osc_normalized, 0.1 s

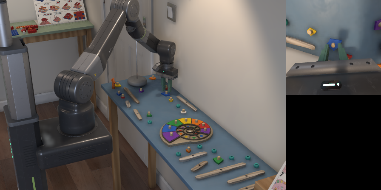R 616 301 34, 0 0 -100, -48 88 0, 26. Base. Camera -278 -1510 981, 35 83 -44, 92 -39 -2

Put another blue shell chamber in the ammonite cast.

[0.002, 0.000, -0.017, 0.000, 0.000, 0.000, 0.53, 0.000, 0.000, 0.000]
